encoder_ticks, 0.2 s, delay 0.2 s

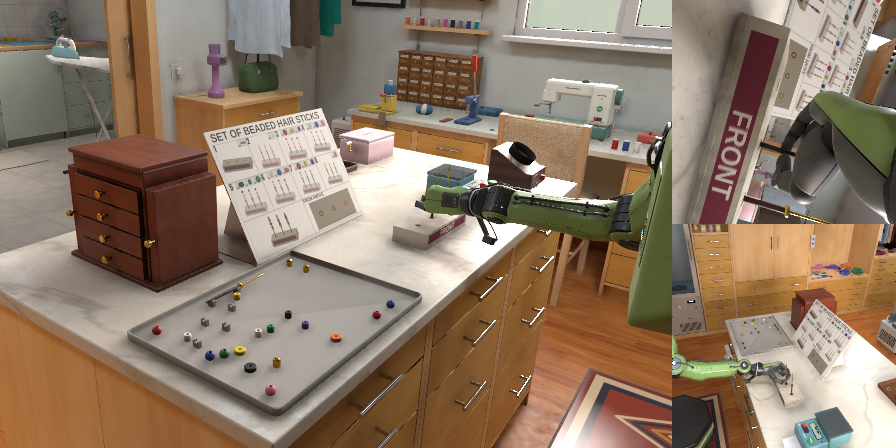R joints 5 54 73 -11 -19, 567 -639 73, 48 -82 -32, 88 47 10, 0, tips 18 35 106, 19 55 108, 7 45 65, -10 42 58. Torso joints 710. Base. Camera 172 731 551, 40 -84 -36, -89 -44 4
2101,2663,2884,1927,1833,0,18,35,106,19,55,108,7,45,65,-10,42,58,710,0,0,2048

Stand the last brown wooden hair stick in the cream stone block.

2007,2730,2933,2013,1904,9,18,30,106,18,64,107,7,44,71,-10,41,64,710,0,0,2048
